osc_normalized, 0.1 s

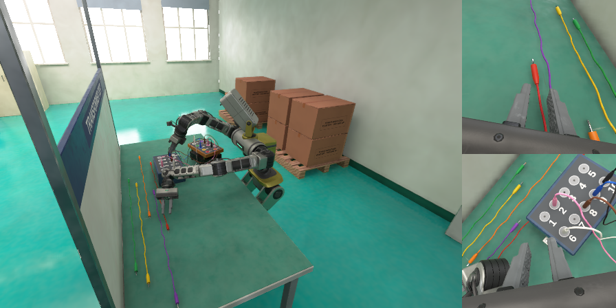R 542 -28 259, 37 -31 -88, -64 -77 0, 24. L 646 246 48, 25 78 -57, 95 -31 0, 24. Base. Camera 734 1214 858, -37 -81 -46, -91 41 2

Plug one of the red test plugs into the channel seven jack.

[0.000, 0.000, 0.000, 0.000, 0.000, 0.000, 0.56, 0.007, 0.024, -0.003, -0.003, 0.004, -0.001, 0.56, 0.000, 0.000, 0.000]
